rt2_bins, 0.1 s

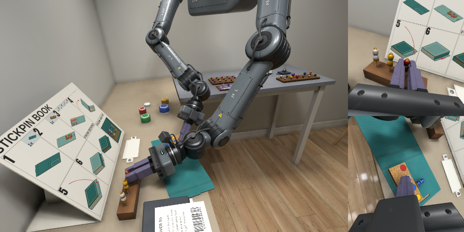R 414 192 36, 68 19 -70, 67 -54 50, 0. L 656 259 66, 93 -30 -19, -31 -95 -1, 13. Base. Camera 748 651 453, -49 -73 -48, -80 59 -8

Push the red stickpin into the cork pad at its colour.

0 128 128 128 128 128 128 255 127 128 128 128 128 128 254 128 128 128
